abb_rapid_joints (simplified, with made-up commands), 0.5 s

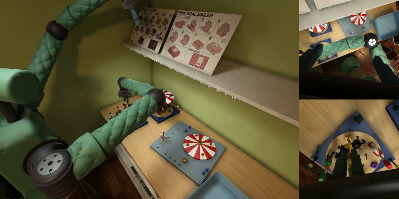R joints 94 4 -104 82 -86 76 31, 774 229 156, 3 0 -100, 73 -68 2, 11. L joints 131 22 -87 74 127 -95 18, 740 -27 832, 12 -33 -94, -71 -69 15, 110. Torso joints 728. Base. Camera 88 -685 968, 60 55 -58, 66 -75 -4
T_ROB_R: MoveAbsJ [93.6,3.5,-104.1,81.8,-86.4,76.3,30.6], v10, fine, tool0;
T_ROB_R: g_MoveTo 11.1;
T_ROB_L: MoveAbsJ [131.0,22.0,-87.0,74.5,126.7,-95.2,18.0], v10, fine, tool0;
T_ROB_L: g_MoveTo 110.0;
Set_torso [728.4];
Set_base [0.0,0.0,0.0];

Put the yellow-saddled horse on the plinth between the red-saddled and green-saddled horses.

T_ROB_R: MoveAbsJ [93.4,3.7,-104.3,82.1,-86.7,76.1,30.8], v20, fine, tool0;
T_ROB_R: g_MoveTo 0.0;
